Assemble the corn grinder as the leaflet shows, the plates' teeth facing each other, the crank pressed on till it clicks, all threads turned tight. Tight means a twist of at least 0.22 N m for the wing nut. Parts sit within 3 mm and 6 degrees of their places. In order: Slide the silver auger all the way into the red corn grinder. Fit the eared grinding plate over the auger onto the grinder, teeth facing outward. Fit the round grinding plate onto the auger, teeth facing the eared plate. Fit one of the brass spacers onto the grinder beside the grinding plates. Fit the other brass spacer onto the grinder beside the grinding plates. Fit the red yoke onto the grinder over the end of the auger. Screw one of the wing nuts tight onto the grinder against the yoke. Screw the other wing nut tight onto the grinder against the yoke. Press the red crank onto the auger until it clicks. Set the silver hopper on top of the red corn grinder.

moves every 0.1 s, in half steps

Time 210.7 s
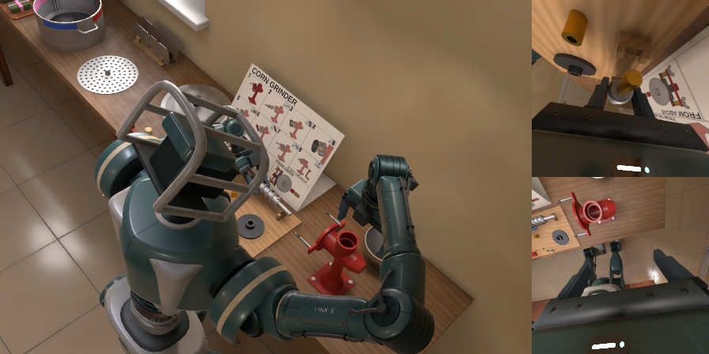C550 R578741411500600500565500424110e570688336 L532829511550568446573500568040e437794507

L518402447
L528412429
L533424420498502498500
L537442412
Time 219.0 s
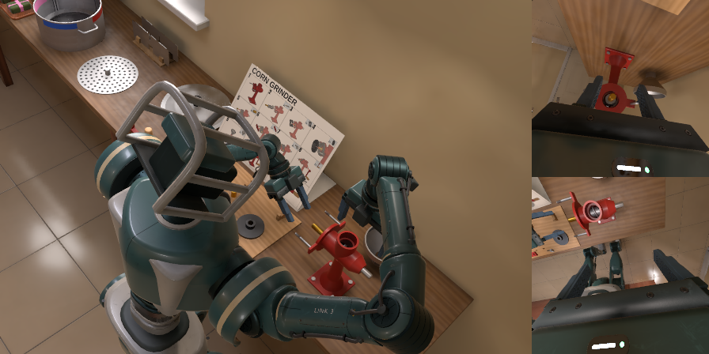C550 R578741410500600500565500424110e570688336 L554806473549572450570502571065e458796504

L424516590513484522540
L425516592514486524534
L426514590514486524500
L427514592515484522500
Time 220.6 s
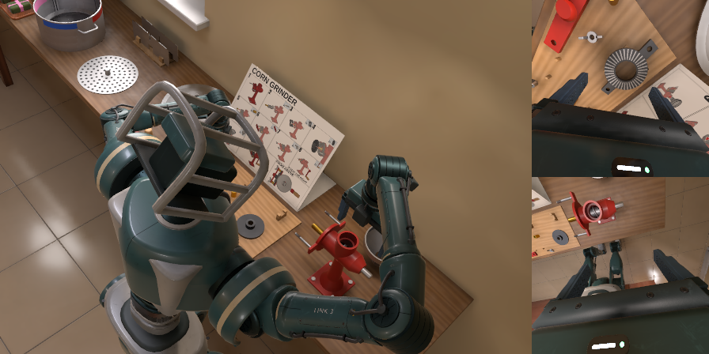C550 R578741410500600500565500424110e570688336 L492829547501600499529501596108e423775517

L493516507
hold
hold
L502500500
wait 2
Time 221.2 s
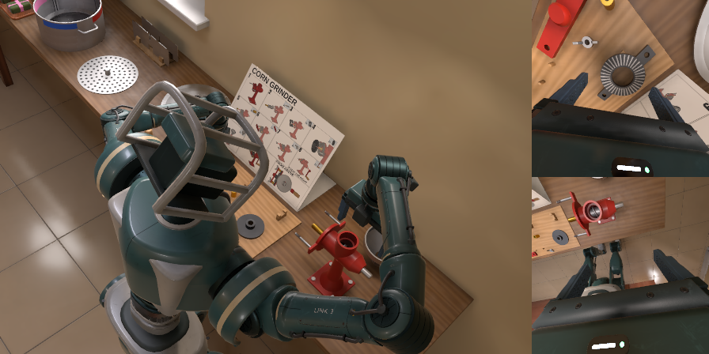C550 R578741410500600500565500424110e570688336 L492831548500600500529500596108e423776517

hold
L501516504
L503532508
L503540506
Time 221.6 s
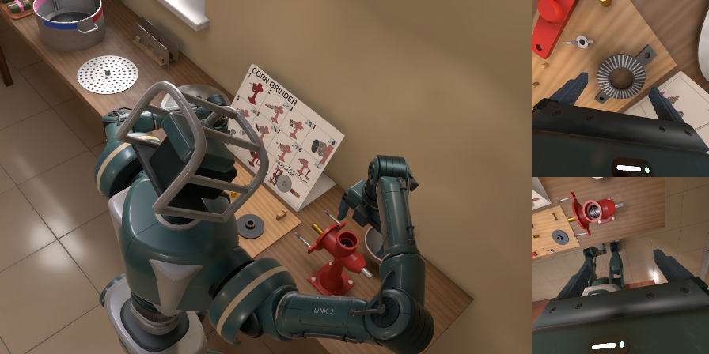C550 R578741410500600500565500424110e570688336 L492836549500600500529500596108e424777516

L501536506500502500500
L498526502
L500514500
hold
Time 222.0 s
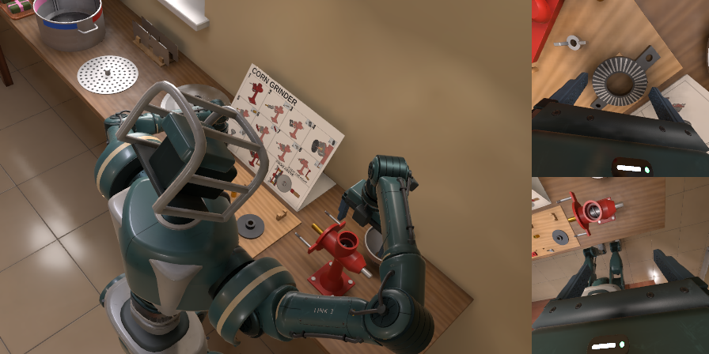C550 R578741410500600500565500424110e570688336 L492840549500600500530500595108e425779516

hold
L500500500500500500460
L500500500500500500460
L500500500500500500460
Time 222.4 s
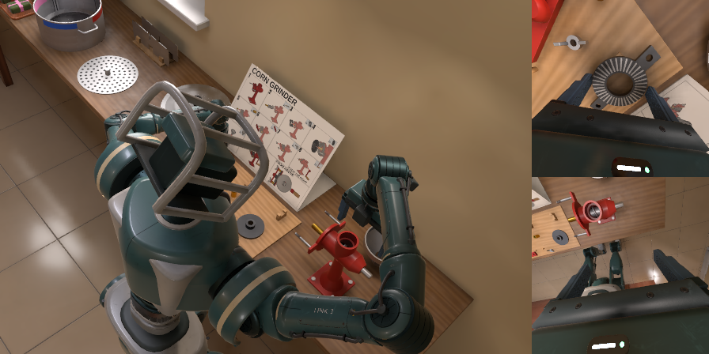C550 R578741410500600500565500424110e570688336 L492840549500600500530500595091e425779516

L500500500500500500460
L500500500500500500490
L500500500502500500490
L500500500502500500490
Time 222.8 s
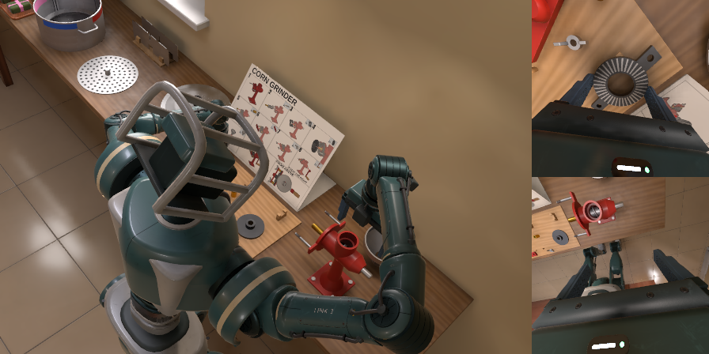C550 R578741410500600500565500424110e570688336 L492840549500600500530500595090e425779515

L500500500500500500500
hold
hold
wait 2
L509470491501504494500e489484506
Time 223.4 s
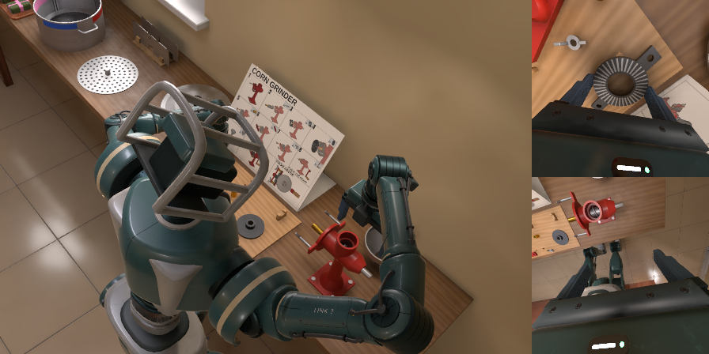C550 R578741410500600500565500424110e570688336 L492840549500600500530500595090e425779515

L521444479500510484500
L534440469498516476500
L541454460498520472500
L542464455498522470500
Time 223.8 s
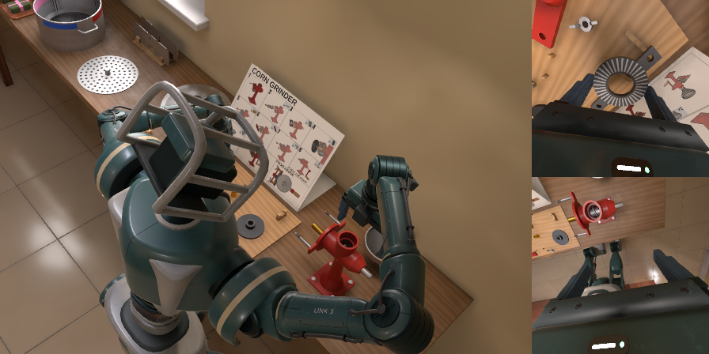C550 R578741410500600500565500424110e570688336 L499830543516599499540495592090e420775516

L544468453497522468500
L543470451497522468500
L545470451499522468500
L545472451499522468500
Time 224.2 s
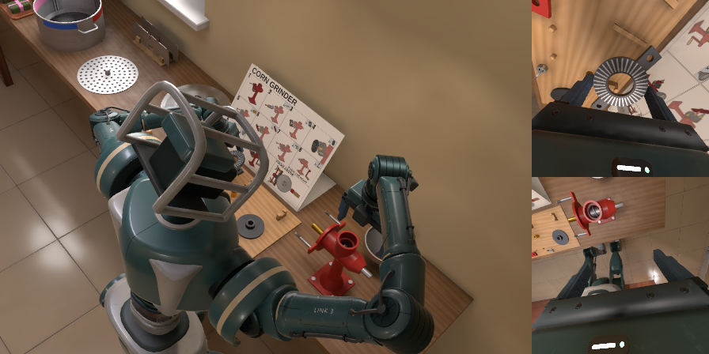C550 R578741410500600500565500424110e570688336 L508823532538592493552485584090e415775514

L545476449498522470500
L545478447498522470500
L545478447497522468500
L545478449497522468500
